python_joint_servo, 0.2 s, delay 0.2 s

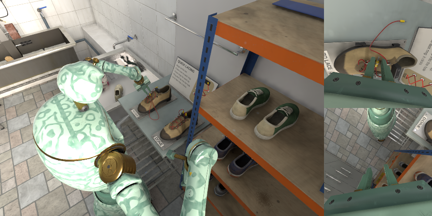R joints 121 96 -88 132 -125 150 -153, 236 -422 288, -12 12 -99, 71 71 0, 34. L joints 74 61 -81 109 86 -74 -30, 498 253 106, 37 -11 -92, 91 -18 38, 18. Torso joints 337. Base. Camera 29 -574 974, 39 54 -74, 80 -60 -2
right.servo_j([2.120, 1.674, -1.542, 2.309, -2.190, 2.616, -2.678])
right.gripper.move(0.034)
left.servo_j([1.291, 1.066, -1.422, 1.895, 1.494, -1.289, -0.515])
left.gripper.move(0.018)
torso.move(0.337)
base.move(0.000, 0.000, 0.000)

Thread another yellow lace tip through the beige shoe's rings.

right.servo_j([2.122, 1.673, -1.545, 2.308, -2.181, 2.610, -2.675])
left.servo_j([1.273, 1.047, -1.427, 1.853, 1.465, -1.267, -0.535])
